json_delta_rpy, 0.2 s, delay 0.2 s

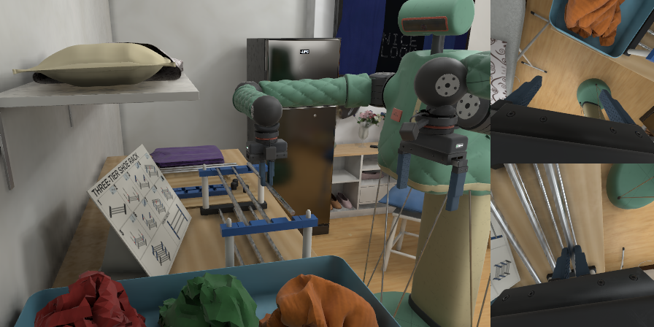R 693 108 188, 0 2 -100, -100 5 0, 11. L 529 562 305, 0 0 -100, 13 -99 0, 110. Base. Camera 1061 1151 590, -27 -92 -30, -96 28 -1

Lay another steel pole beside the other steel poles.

{"right": {"position": {"x": -0.2, "y": -3.3, "z": -4.3}, "rotation": {"roll": -0.6, "pitch": -0.1, "yaw": 0.0}, "grip": 0.00}}
